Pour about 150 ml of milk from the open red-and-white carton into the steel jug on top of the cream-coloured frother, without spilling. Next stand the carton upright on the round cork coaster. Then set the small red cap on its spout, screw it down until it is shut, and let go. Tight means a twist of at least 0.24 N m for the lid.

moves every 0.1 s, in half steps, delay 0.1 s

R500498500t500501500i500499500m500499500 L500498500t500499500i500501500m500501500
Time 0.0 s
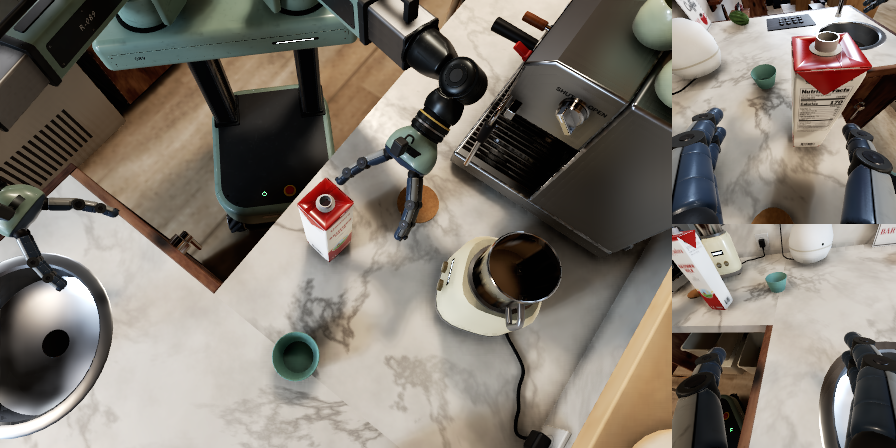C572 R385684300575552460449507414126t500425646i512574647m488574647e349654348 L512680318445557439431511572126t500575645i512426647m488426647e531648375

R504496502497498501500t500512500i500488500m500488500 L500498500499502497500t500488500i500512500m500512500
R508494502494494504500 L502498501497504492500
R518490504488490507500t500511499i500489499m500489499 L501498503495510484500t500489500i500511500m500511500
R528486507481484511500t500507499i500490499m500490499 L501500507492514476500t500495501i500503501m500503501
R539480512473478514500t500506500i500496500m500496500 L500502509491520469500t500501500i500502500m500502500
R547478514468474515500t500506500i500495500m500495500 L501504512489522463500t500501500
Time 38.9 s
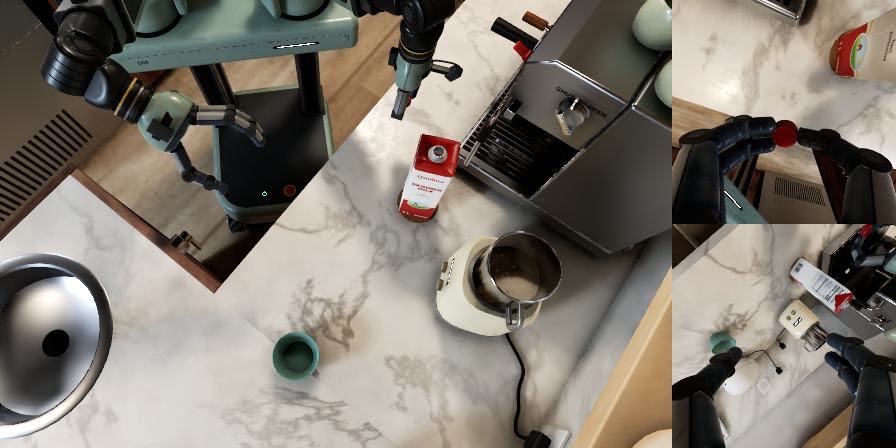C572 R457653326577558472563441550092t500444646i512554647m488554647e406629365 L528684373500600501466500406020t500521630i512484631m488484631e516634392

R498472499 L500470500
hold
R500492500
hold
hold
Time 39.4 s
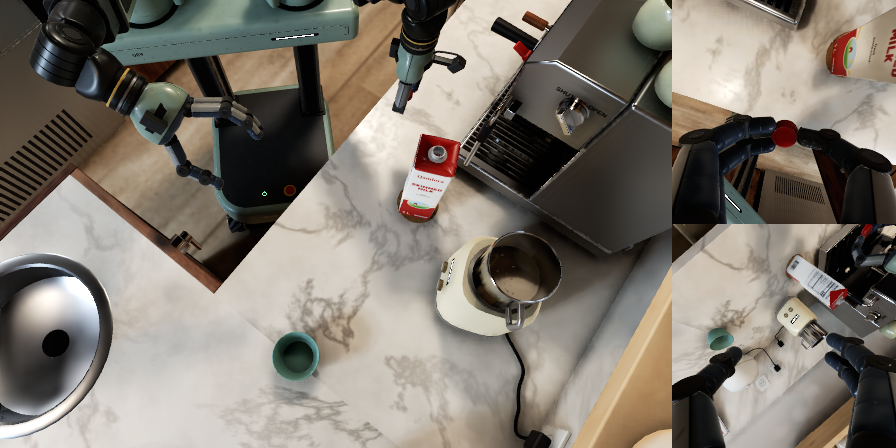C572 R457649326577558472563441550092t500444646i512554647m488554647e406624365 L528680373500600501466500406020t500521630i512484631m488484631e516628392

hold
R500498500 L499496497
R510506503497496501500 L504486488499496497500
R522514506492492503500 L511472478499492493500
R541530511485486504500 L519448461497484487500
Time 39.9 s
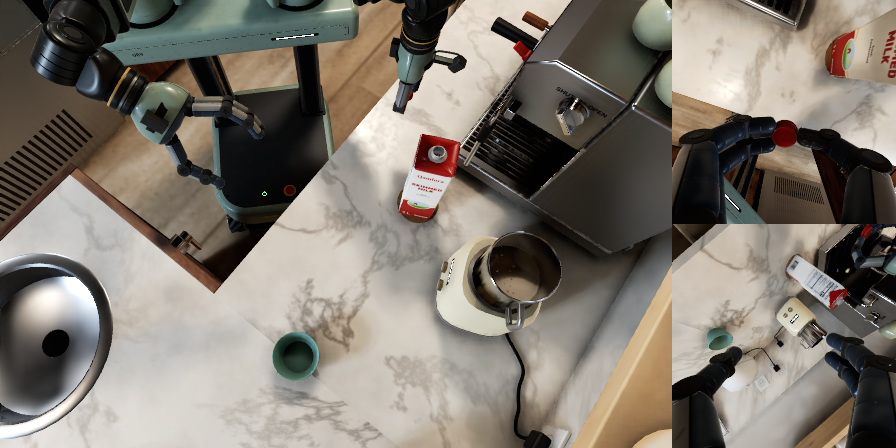C572 R458649326577558472563441551092t500444646i512554647m488554647e406624365 L529679373500600500467500406020t500521630i512484631m488484631e516628392

R561544517479480505500 L527428446497478483500
R579558521474474507500 L533406434494470481500
R590568525469470509500 L536390426491464482500
R598574528466468510500 L534388417487458485500
R599576529465468512500 L531394406487456491500
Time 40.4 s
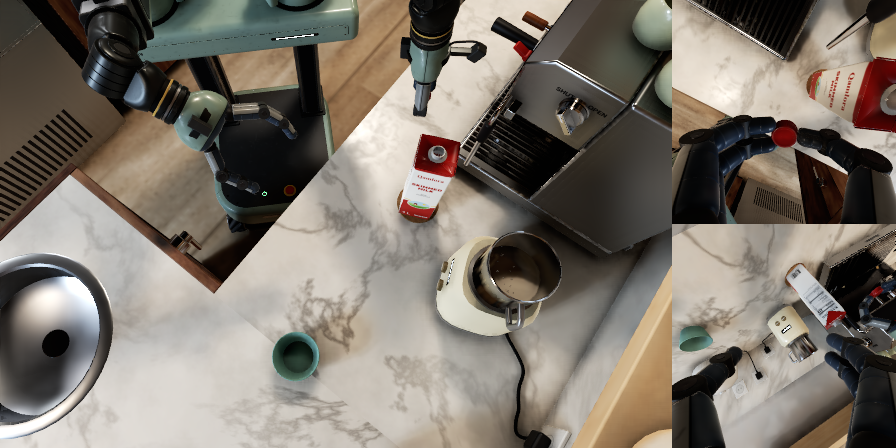C572 R471659330578557475556453568092t500444646i512554647m488554647e414631367 L535664362511599498484500401020t500521630i512484631m488484631e516617383

R602578533465466512500 L523418395488456501500
R605580532463466511500 L515446392490456511500
R606580534464466509500 L507476401494458517500
R604578533464468509500 L501500416497462521500
R599576533464468509500 L498514437500470518500
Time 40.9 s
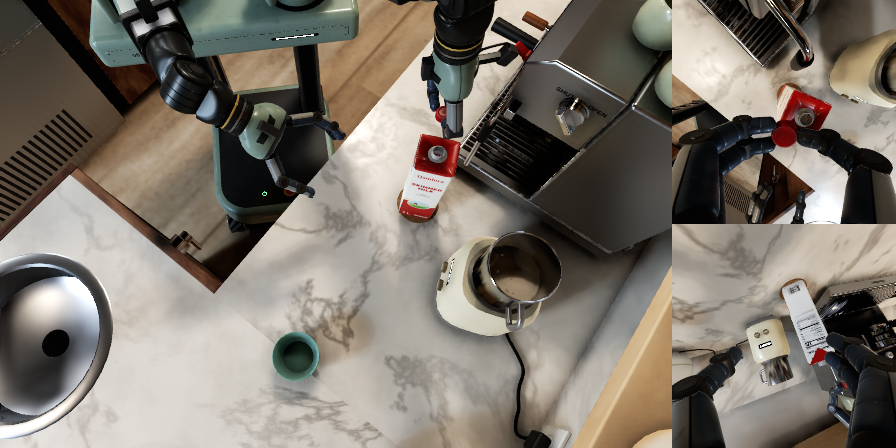C572 R491674336579557479541475588092t500444646i512554647m488554647e429643369 L538652342509599495513494401020t500521630i512484631m488484631e522603366

R597572530464470509500 L496520454502480514500
R603568522467474508500 L496514471503488508500
R613562511472478506500 L498508486
R623552496
R626544484490492502500
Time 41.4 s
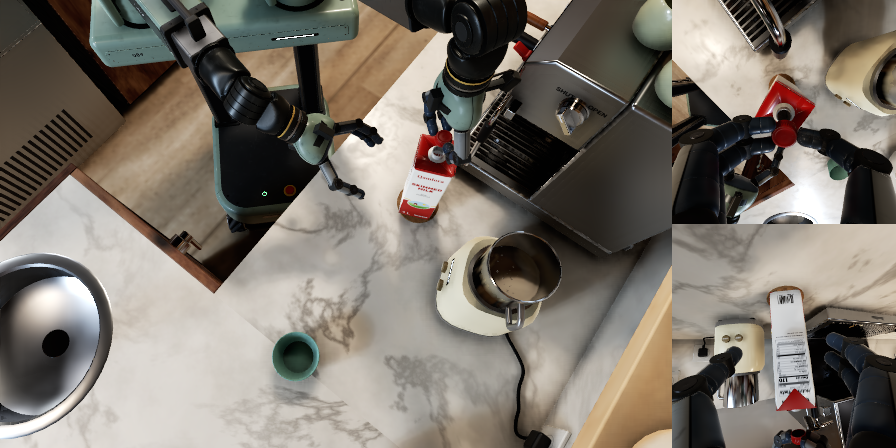C572 R511688340580557481525497597092t500444646i512554647m488554647e445653371 L538655335502600497525497403020t500521630i512484631m488484631e526604357

R621534477
R610526476
R588516481
R565508485
R538502490
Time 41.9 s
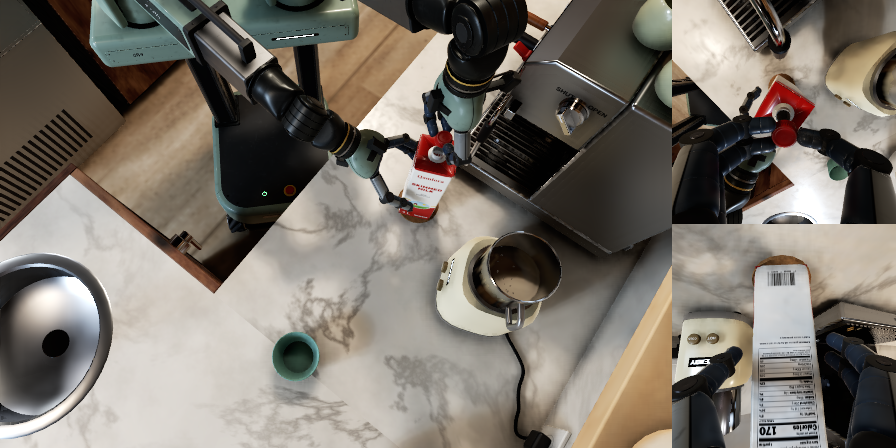C572 R533694336580558481523500597092t500444646i512554647m488554647e465659366 L538655335502600497525497403020t500521630i512484631m488484631e526604356

hold
hold
hold
hold
hold
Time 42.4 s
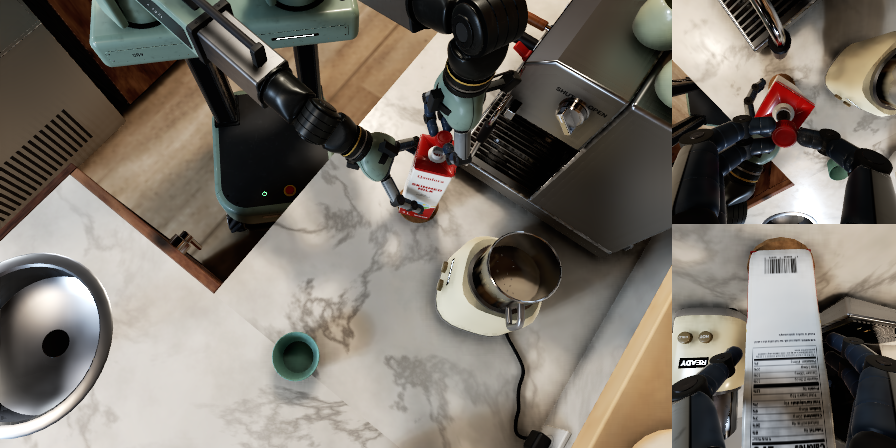C572 R537695335580557481523500597092t500444646i512554647m488554647e470659364 L538655335502600497525497403020t500521630i512484631m488484631e526604356

hold
hold
R498496499 L496498498
hold
hold
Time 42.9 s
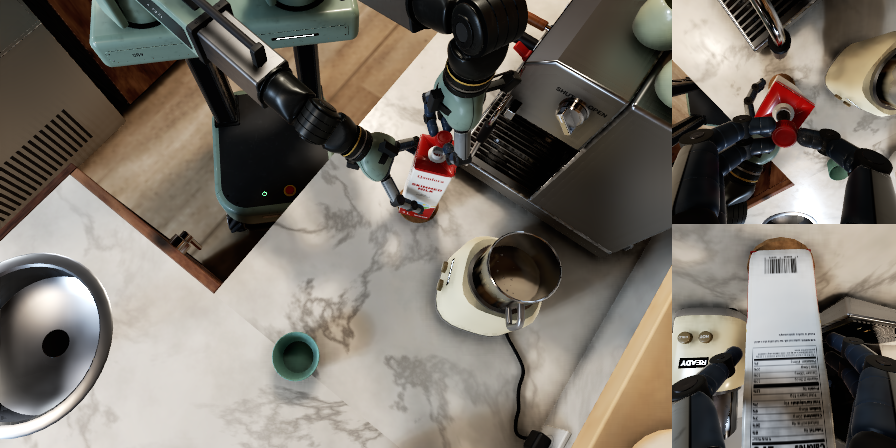C572 R537694335580557481523500597092t500444646i512554647m488554647e470659364 L538655335502600497525497403020t500521630i512484631m488484631e526604356

Rt500506500i500496500m500496500
R497498501
Ri500496500m500496500
Ri500495500m500495500
hold
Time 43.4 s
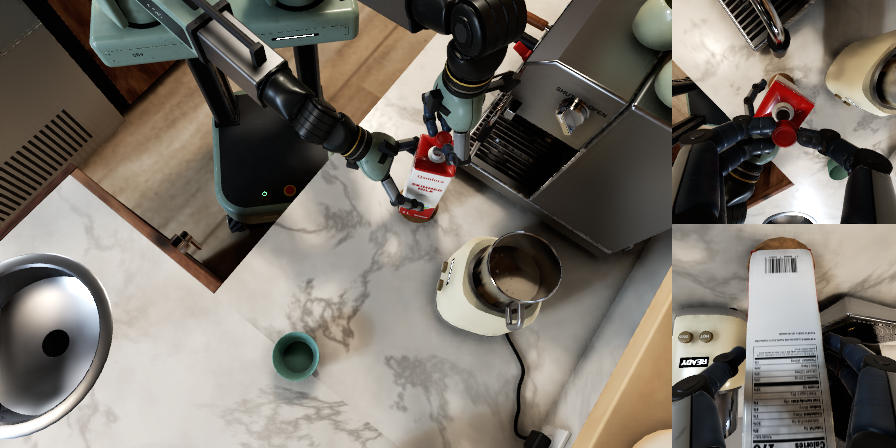C572 R536694335580557481523500597083t500450646i512550647m488550647e470659364 L538655335502600497525497403020t500521630i512484631m488484631e526604356

Rt500496500i500495500m500495500
Ri500495500m500495500
Ri500495500m500495500
Ri500495500m500495500
Ri500495500m500495500
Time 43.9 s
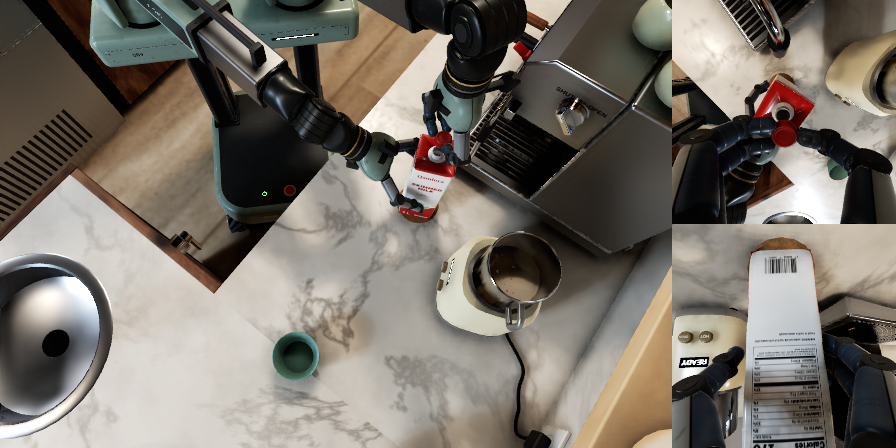C572 R536694335580557481523500597080t500446646i512544647m488544647e470659364 L538655335502600497525497403020t500521630i512484631m488484631e526604356

Ri500495500m500495500
Ri500500499m500495500
Rt500507500i500498500m500498500
Rt500513500i500494500m500495500
Rt500519499i500489499m500490499
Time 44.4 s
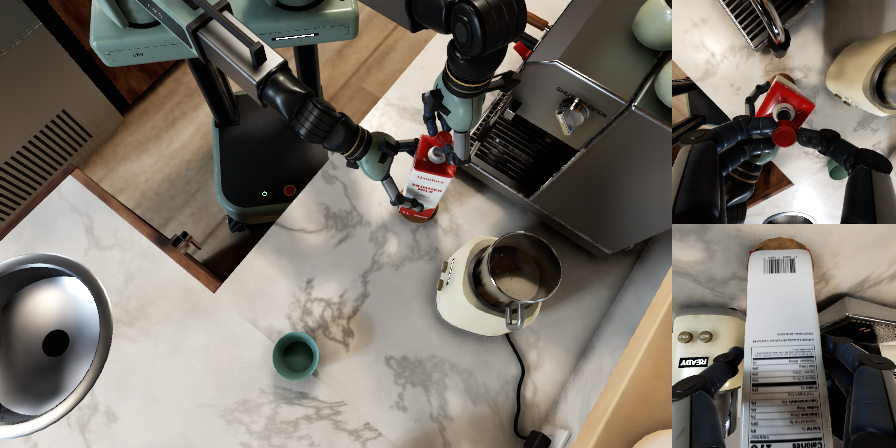C572 R536694335580557481523500597074t500449646i512541646m488540647e470659364 L538655335502600497525497403020t500521630i512484631m488484631e526604356

Rt500519498i500486498m500487498
hold
Rt500518497i500483497m500483497
hold
hold
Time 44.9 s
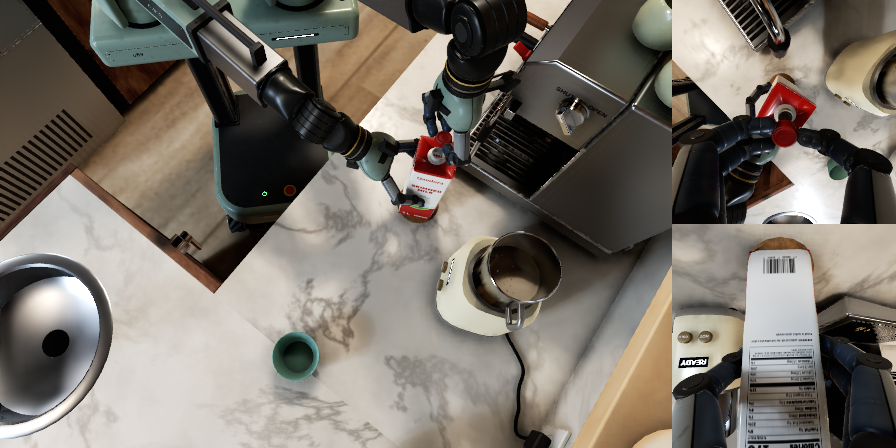C572 R537694335580557481523500597063t500458645i512538646m488537647e470659364 L538655335502600497525497403020t500521630i512484631m488484631e526604356

L498512499
L499526497504500502500
L500540496
L500546496505500503500
L500546496
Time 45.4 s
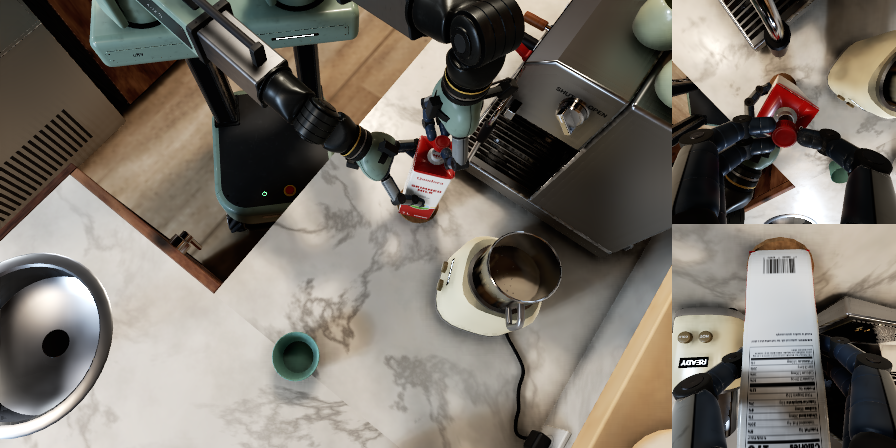C572 R537694335580557481523500597063t500458645i512538646m488537647e470659364 L538659334501600498525498403020t500521630i512484631m488484631e526607356

L499542497
L498530499500510500500
L498518499500522500500
L498510499500536500500
L499508497500544500500
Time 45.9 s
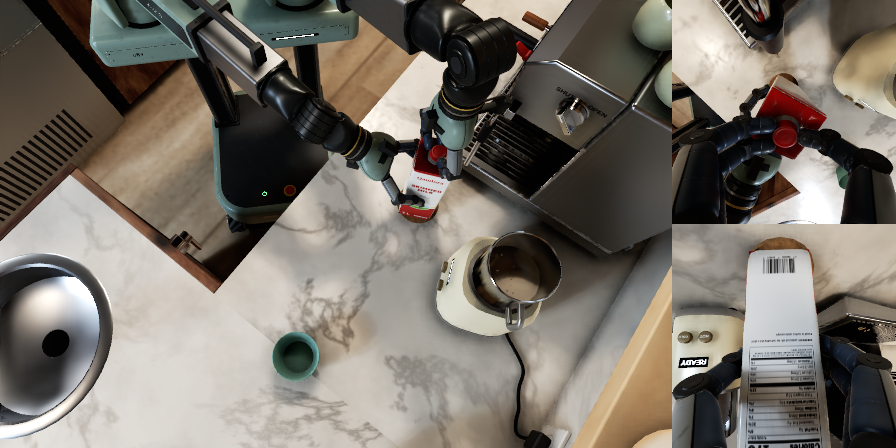C572 R537694335580557481523500597063t500458645i512538646m488537647e470659364 L538665334500600500519500402020t500521630i512484630m488485630e527613355

L499510497500550500500
L498508499500552500500t500495498i500503499
L498510499500554500500
L499510497500550500500
L499508497500538500500
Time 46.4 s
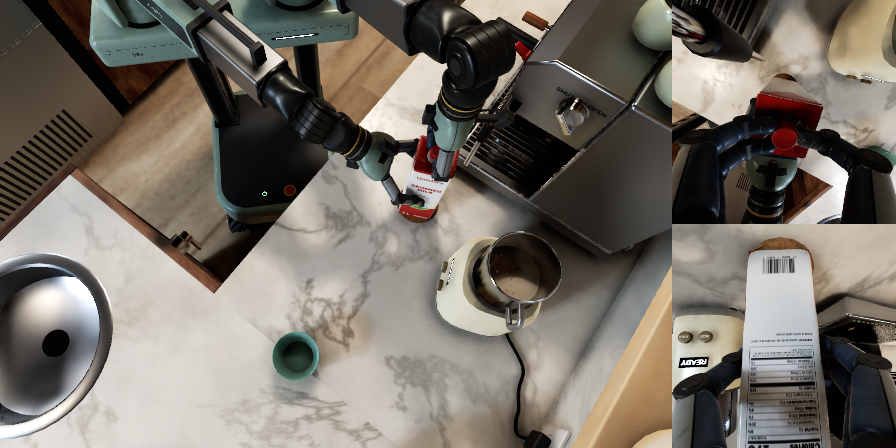C572 R536694335580557481523500597063t500458645i512538646m488537647e470659364 L538666334500600499487499401018t500520629i512485629m488485629e527614355

hold
hold
hold
hold
hold
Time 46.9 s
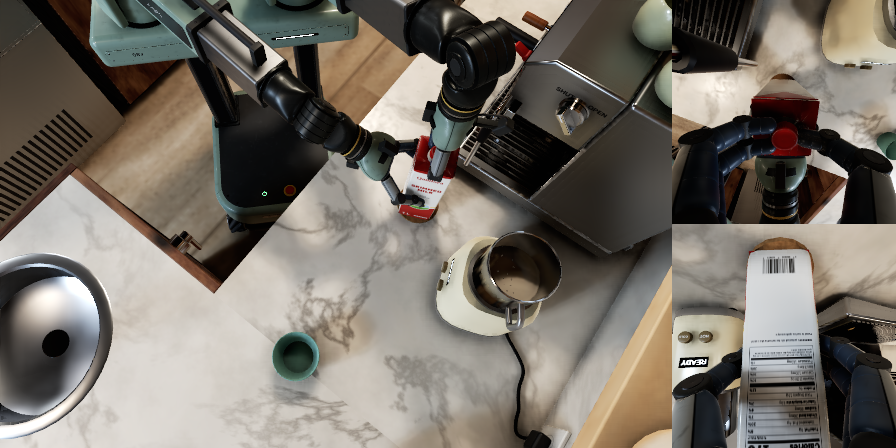C572 R536694335580557481523500597063t500458645i512538646m488537647e470659364 L538666334500600499474499403018t500520629i512485629m488485629e527614355

L498508499500546500500t500492497i500506499m500506499
L499508497500592500500t500486493i500510496m500510496
L499508497500630500500t500485492i500512495m500511495
L499506497500646500500t500485493m500511495
L501506498500654500500
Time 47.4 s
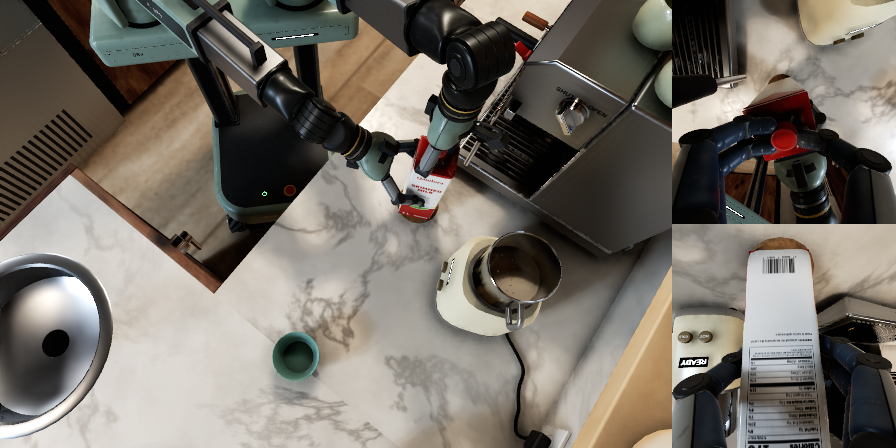C572 R537694335580557481523500597063t500458645i512538646m488537647e470659364 L538666334500600499435499424017t500519628i512485629m488486628e527614355

L501506498500656500500m500511496
L501506498501656498500
L499506497501656498500
L499506497500656500500
L499504497500658500500
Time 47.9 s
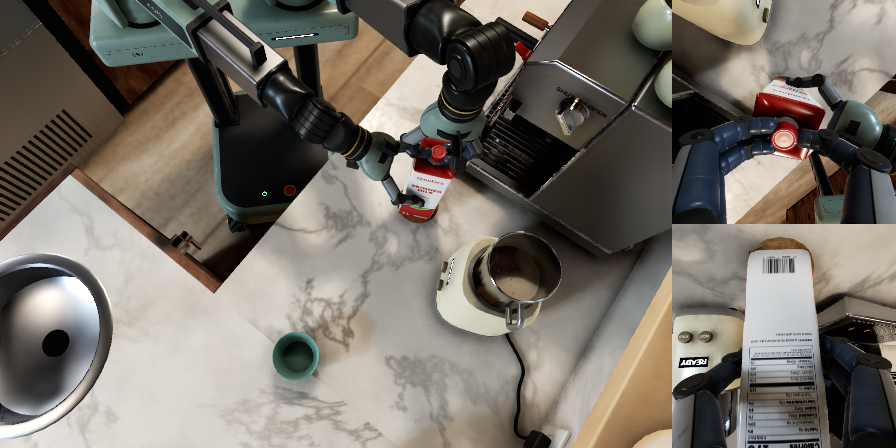C572 R536694335580557481523500597063t500458645i512538646m488537647e470659364 L538666334500600500401500515016t500519628i512485629m488486629e527614355

L499504497500658500500
L498504499500658500500
L498504499500656500500
L498504499500656500500
L499504497501656498500
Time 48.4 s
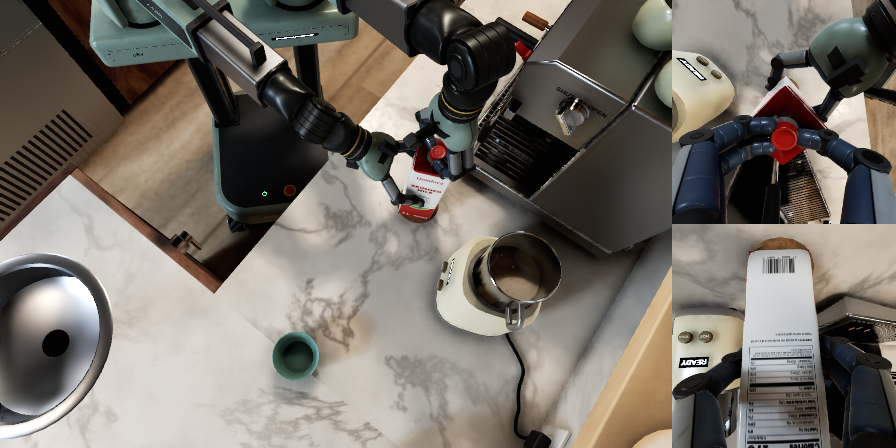C572 R536694335580557481523500597063t500458645i512538646m488537647e470659364 L538666334500600499461501592016t500519628i512485629m488486629e527614355

L499504497501656498500
L498504499501656498500
L498504499500652500500
L498504499500626500500
L498504499500596500500
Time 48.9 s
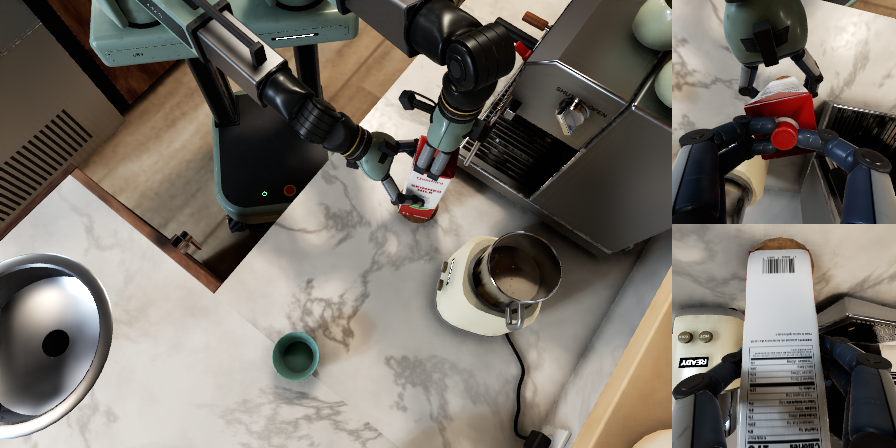C572 R536694335580557481523500597063t500458645i512538646m488537647e470659364 L538667334500600499558501582016t500519628i512485629m488486629e527615355

L498504499500570500500
L498504499500558500500
L498504499500552500500
L498504499501552498500
L498504499501550498500
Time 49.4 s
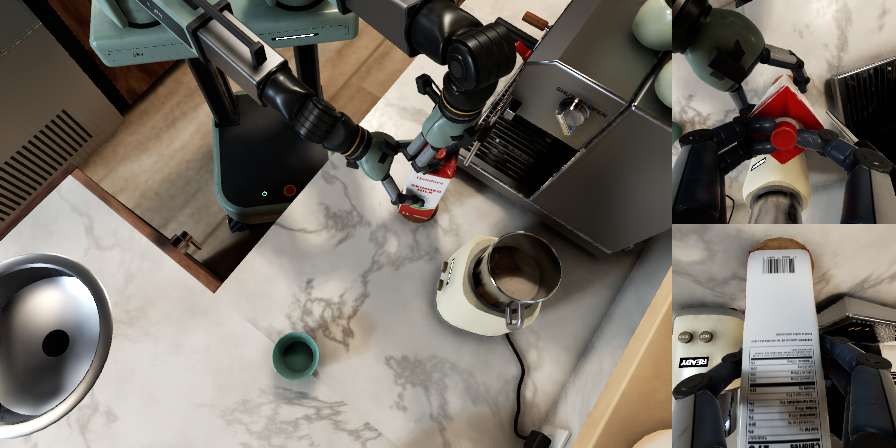C572 R536694335580557481523500597063t500458645i512538646m488537647e470659364 L538667334500600499588501548017t500519628i512485629m488486629e527615355

L498504499501550498500
L498504499500550500500
L498504499500552500500
L498504499500552500500
L496504498500550500500t500485492i500513494m500512494
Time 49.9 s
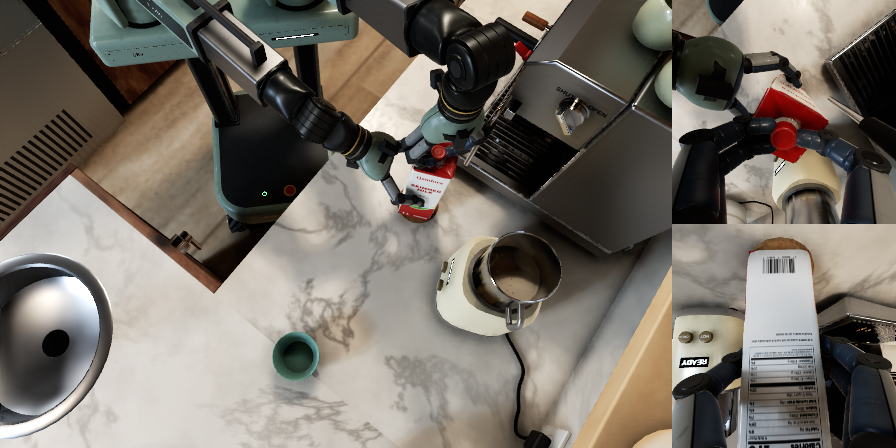C572 R537694335580557481523500597063t500458645i512538646m488537647e470659364 L538667334500600499599500517016t500519628i512484629m488487629e527615355

L498502499500542500500
L498502499500532500500
L497502501501524498500
L497502501501520498500i500514494m500508496
L497502501500520500500
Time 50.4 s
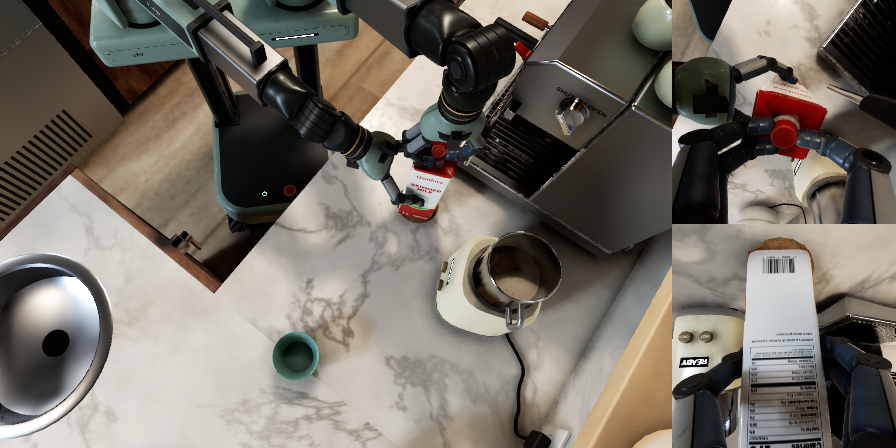C572 R537694335580557481523501597063t500458645i512538646m488537647e470659365 L538667334500600499600500494015t500519628i512484629m488489628e527615355

L497502501500518500500
R498498499500500500500 L498498499500500500500
hold
hold
hold
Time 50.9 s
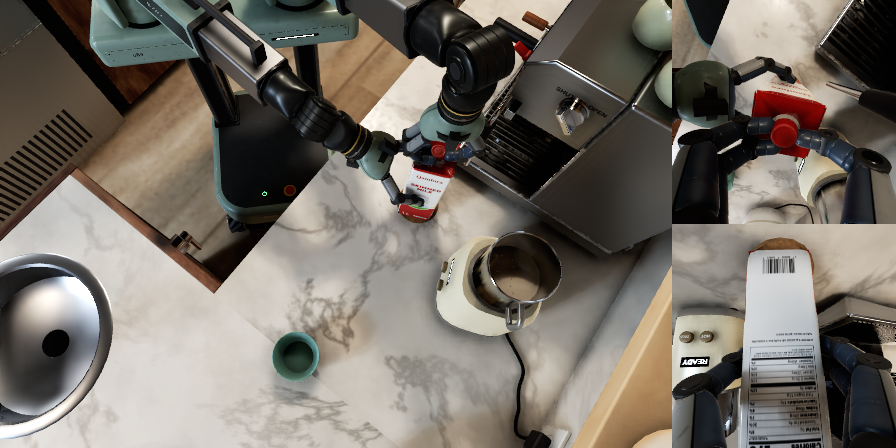C572 R536694335579557480524501597063t500458645i512538646m488537647e470659365 L538667333500600500600500491015t500519629i512483630m488490628e527615354

hold
Lm500507497
Lt500493497i500507498m500503499
Lt500501500i500501500m500500499
Lt500502500i500498500m500498500
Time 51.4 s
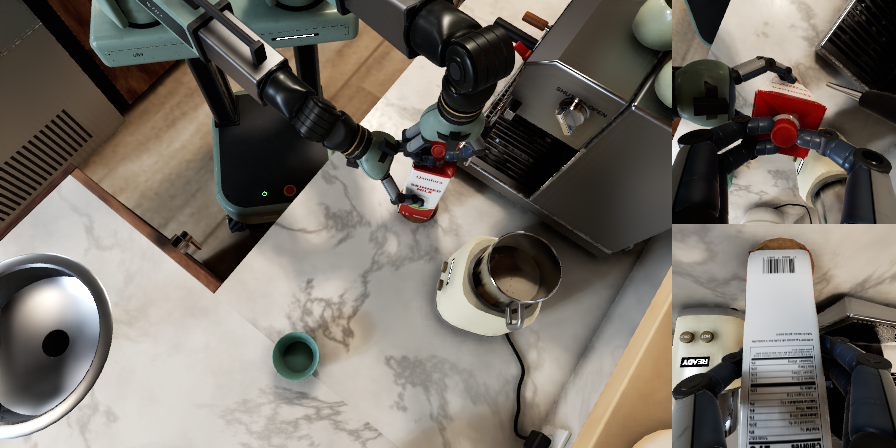C572 R536694335579557480524501597063t500458645i512538646m488537647e470659365 L538667333500600500600500491016t500519629i512483630m488490629e527615354

Lt500504500i500496500m500496500
R498498499 Lt500507500i500491500m500487501
Lt500508500i500491500m500484501
Lt500507500i500493500m500486501
Lt500503500i500499500m500494501
